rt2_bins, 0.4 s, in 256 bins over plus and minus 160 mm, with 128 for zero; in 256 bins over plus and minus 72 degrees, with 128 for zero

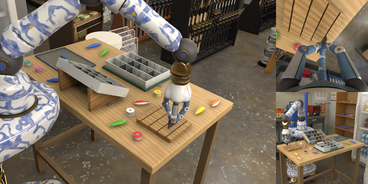R 426 -404 78, 1 0 -100, 1 -100 0, 0, tips 0 -8 147, 5 5 147, -7 5 146. Base. Camera -226 -801 647, 64 56 -53, 68 -73 6

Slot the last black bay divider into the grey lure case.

0 163 194 145 128 128 127 255 128 128 128 128 128 128 128 128 128 128 128 128
